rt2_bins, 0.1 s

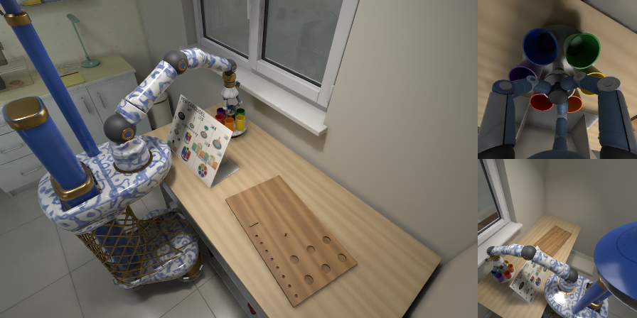R 656 102 884, 0 1 -100, -13 -99 -1, 26, tips 0 -19 132, 20 3 132, -14 18 132. Base. Camera -62 -865 1675, 45 55 -70, 78 -63 0

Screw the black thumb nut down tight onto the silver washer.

0 128 128 131 128 128 128 205 128 126 128 129 129 128 127 128 128 128 128 128
